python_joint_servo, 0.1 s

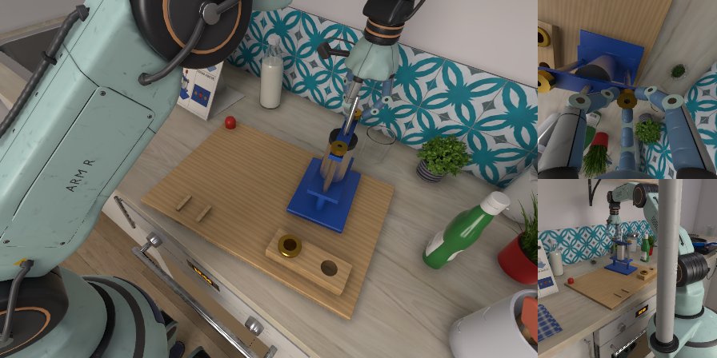R joints 16 36 56 2 82 -12, 588 -161 237, 0 0 -100, 100 -6 0, 26, tips 0 -21 148, 18 10 147, -19 11 147. Torso joints 300. Base. Camera 72 -299 590, 54 36 -77, 60 -80 5
arm.servo_j([0.272, 0.631, 0.983, 0.027, 1.426, -0.210])
arm.gripper.move(0.026)
arm.move_thumb(0.000, -0.021, 0.148)
arm.move_index(0.018, 0.010, 0.147)
arm.move_middle(-0.019, 0.011, 0.147)
torso.move(0.300)
base.move(0.000, 0.000, 0.000)

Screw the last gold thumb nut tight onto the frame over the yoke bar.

arm.servo_j([0.273, 0.631, 0.985, 0.027, 1.424, -0.210])
arm.gripper.move(0.009)
arm.move_thumb(0.000, -0.008, 0.140)
arm.move_index(0.001, 0.001, 0.137)
arm.move_middle(-0.001, 0.000, 0.137)
